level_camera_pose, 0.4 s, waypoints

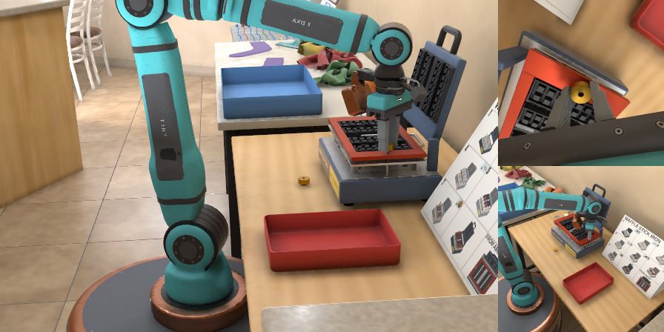R 295 493 1430, 0 100 0, -69 0 -72, 27. Camera 639, -1 35 94, 100 3 0
R574623607500600500431500428027

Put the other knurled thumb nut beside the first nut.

R572619608500600500431500428000
